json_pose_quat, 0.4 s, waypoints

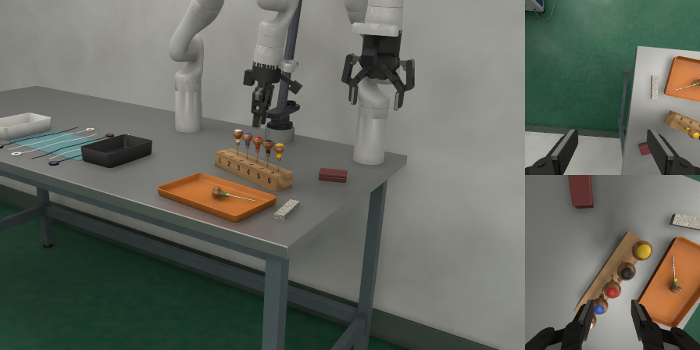R 395 117 170, 3 -11 -99, 98 21 0, 50. L 543 457 283, 0 0 -100, 0 -100 0, 85. Camera 1684 749 512, -85 -41 -33, -44 90 4
{"right": {"position": [0.395, 0.117, 0.170], "rotation": [0.043, 0.629, 0.776, -0.033], "gripper": 0.050}, "left": {"position": [0.543, 0.457, 0.283], "rotation": [0.000, 1.000, 0.000, 0.000], "gripper": 0.085}}

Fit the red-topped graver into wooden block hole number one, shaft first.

{"right": {"position": [0.395, 0.116, 0.125], "rotation": [0.040, 0.629, 0.776, -0.032]}}
